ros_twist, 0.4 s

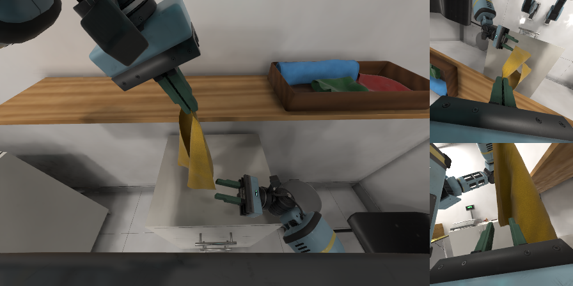R 362 -14 919, 5 94 35, 100 -6 0, 33. L 400 45 1180, 16 -35 -92, -7 93 -37, 2. Base. Head 0 49. Camera 186 0 1323, 66 0 -75, 0 -100 0

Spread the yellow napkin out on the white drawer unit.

right_twist: {linear: {x: 0.000, y: 0.041, z: 0.015}, angular: {x: -0.02, y: 0.00, z: 0.00}}
right_gripper: {position: 0.033}
left_twist: {linear: {x: 0.000, y: 0.000, z: 0.000}, angular: {x: 0.00, y: 0.00, z: 0.00}}
left_gripper: {position: 0.003}
cmd_vel: {linear: {x: 0.000, y: 0.000}, angular: {z: 0.000}}
head: {pan: 0.00, tilt: 0.00}
